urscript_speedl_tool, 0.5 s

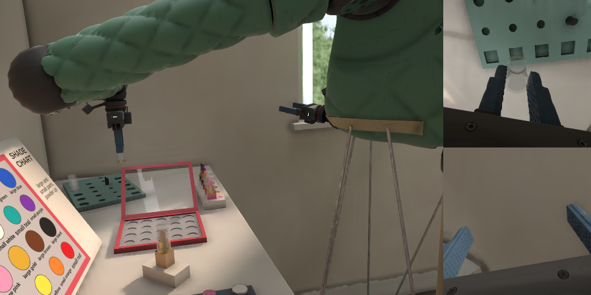R 263 152 1445, -79 -17 58, 59 -1 80, 110. L -338 221 1132, 0 100 0, -18 0 98, 25. Base. Camera 1155, -1 20 98, 100 5 0

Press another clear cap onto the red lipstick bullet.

speedl(in_tool([0.000, 0.000, 0.000, 0.00, 0.00, 0.00]), a=5) # right
rq_move(0) # right
speedl(in_tool([-0.219, -0.019, -0.061, 0.00, 0.00, 0.00]), a=5) # left
rq_move(220) # left
set_base([0.000, 0.000, 0.000])
